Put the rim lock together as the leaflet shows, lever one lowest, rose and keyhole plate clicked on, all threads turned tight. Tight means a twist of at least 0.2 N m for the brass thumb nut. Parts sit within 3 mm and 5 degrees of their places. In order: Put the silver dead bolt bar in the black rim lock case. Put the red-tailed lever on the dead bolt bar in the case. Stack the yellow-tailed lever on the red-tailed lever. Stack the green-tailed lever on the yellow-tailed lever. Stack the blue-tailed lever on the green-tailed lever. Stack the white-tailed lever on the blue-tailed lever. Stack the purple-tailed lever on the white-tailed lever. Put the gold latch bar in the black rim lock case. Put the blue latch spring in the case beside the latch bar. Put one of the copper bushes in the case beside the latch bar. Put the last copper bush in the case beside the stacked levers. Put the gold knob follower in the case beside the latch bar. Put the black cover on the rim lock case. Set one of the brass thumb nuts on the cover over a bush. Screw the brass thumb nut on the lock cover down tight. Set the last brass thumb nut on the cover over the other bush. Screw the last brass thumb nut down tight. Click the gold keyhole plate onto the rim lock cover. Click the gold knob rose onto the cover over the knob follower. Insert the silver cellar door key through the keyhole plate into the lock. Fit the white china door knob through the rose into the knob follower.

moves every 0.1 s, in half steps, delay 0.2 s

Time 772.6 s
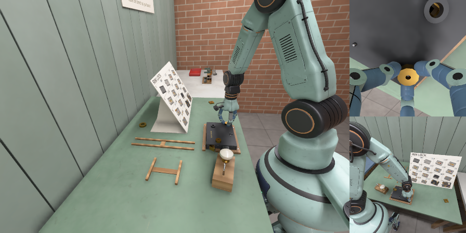C529 R566617434500600500518500598020t500482646i516508647m485508646e575480391

R500498502500610502500
R500498502500610502500
R500498502500610500500
R500498502500608500500
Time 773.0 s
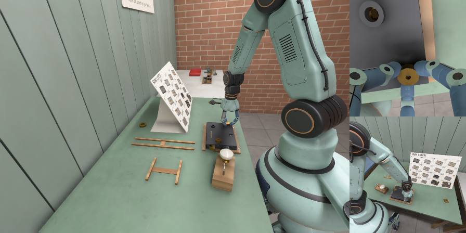C529 R566617434499600500589501545020t500482646i516508647m485508646e575480391

R500498502500610500500
R500498502500612500500
R500500500500608500500
R502500500500608500500
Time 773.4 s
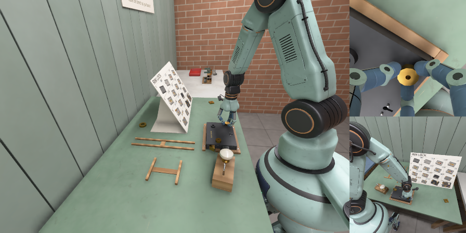C529 R566617434500600500594500465020t500482646i516509647m485508646e575480391

R502498500500602500500t500512494i483492491m516493492
R502498500500564500500t500504499i494497498m506498498
Rt500499500i501500500m499501500
R502500500500504500500t500497500i503502500m498501500
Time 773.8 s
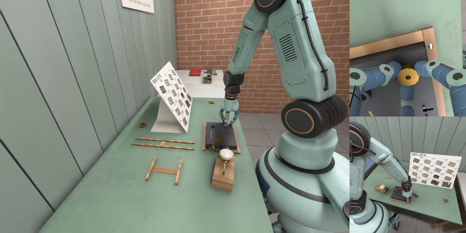C529 R566617434500600501550501413020t500482646i516509647m485508646e575480391

Rt500496499i504503499m496502499
R500500500t500495499i504503499m496503499
Rt500497500i503502500
Rm498502500
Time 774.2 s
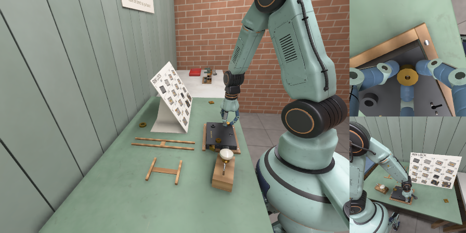C529 R566617434500600501540501408028t500478646i519511646m481510646e575480391

R500500500500492500500
R500500500500454500500
R500500500500414500500m500500501
R500500500500394500500
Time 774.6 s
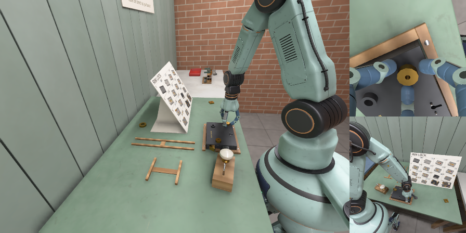C529 R566617434500600501542501409033t500475646i521512646m479512646e575480391

R500500500500392500500
R500500500500392500500
R500500500500390500500
R500500500500390500500
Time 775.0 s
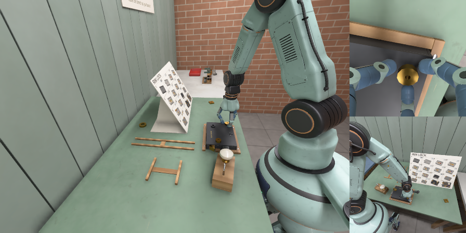C529 R566617434500600500591500459033t500475646i521512647m478512647e575480391

R500500500500390500500
R500500500500390500500
R500500500500390500500
R500500500500392500500
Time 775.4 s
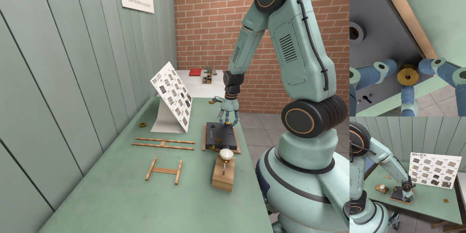C529 R566617434500600500587500549033t500475646i521512647m479512647e575480391

R500500500500390500500
R500500500500390500500
R500500500500390500500
R500500500500392500500
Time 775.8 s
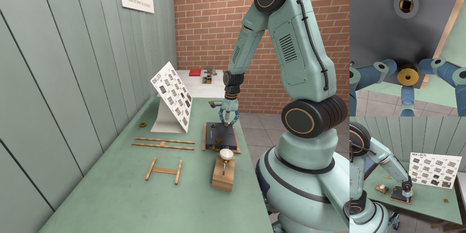C529 R566617434500600500523500597033t500475646i521512647m479512647e575480391

R500500500500390500500
R500500500500390500500
R500500500500390500500
R500500500500392500500
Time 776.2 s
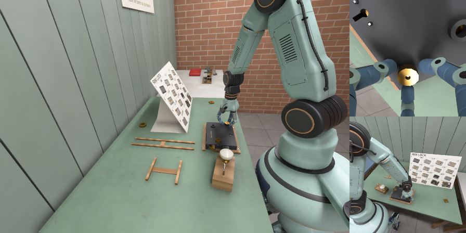C529 R566617434500600500454500589033t500475646i521512647m479512647e575480391

R500500500500392500500
R500500500500392500500
R500500500500390500500
R500500500500392500500
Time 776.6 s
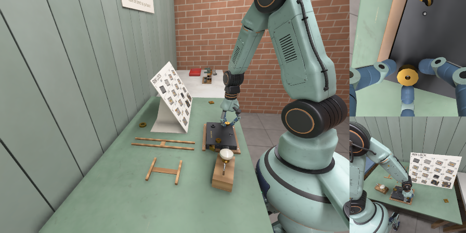C529 R566617434500600500401500516033t500475646i521512647m479512647e575480391

R500500500500390500500
R500500500502390500500
R500500500502390500500
R500500500500390500500
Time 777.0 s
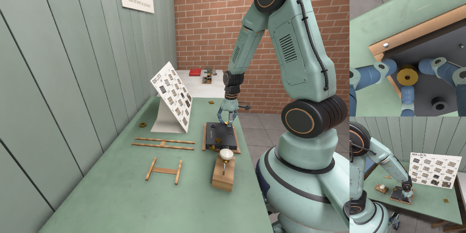C529 R566617434500600500415500447033t500475646i521512647m479512647e575480391

R500500500500400500500
R500500500500438500500
R500500500500476500500
hold
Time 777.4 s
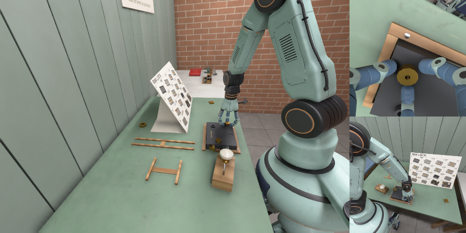C529 R566617434500600500485500401033t500475646i521512647m479512647e575480391

hold
Rt500505500i496498500m505497500
hold
Rt500505500i495498500m505497500
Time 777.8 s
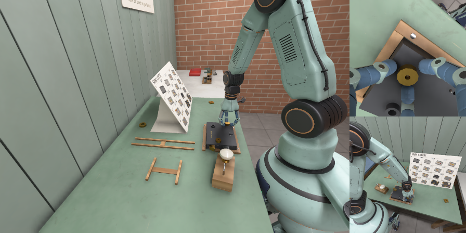C529 R566617434500600500490500401033t500476646i521512647m479512647e575480391

Rt500505500i496498500m505497500
Rt500501500i496498500m501499499
Rt500503498i496497498m506497497
Rt500509496i488493494m513492493
Rt500512494i486492491m516491491
R500500500500508500500i486492492
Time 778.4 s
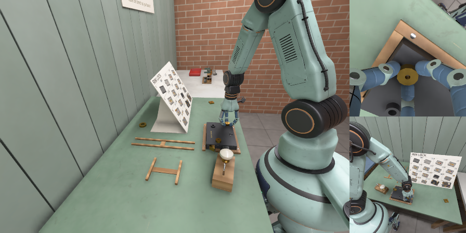C529 R566617434500600500490500401022t500481646i516509647m483510647e575480391

R500498502500546500500t500511495i487492493
R500498502500586500500m514490492
R502498500500606500500t500511495i486492492m515489492
R502498500500608500500t500513494i484491491m516488490
